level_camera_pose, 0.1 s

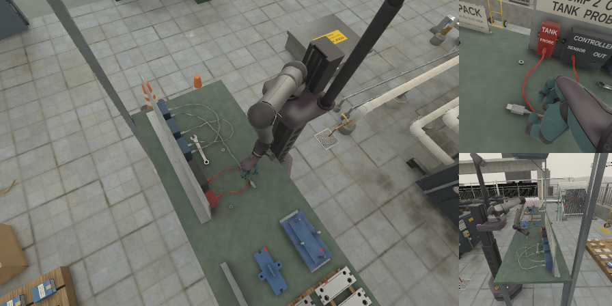R 171 1192 427, 16 90 -41, -91 -3 -42, 10, tips 18 29 106, 18 64 108, 7 44 74, -10 40 66, -21 39 60. Base. Camera 1227, 4 90 43, 100 -5 0
R543798357516590459409497458010t500500500i500500500m500500500r500500500l500500500 B500500500

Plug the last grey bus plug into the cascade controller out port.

R544799355518589459411497455010l500500501
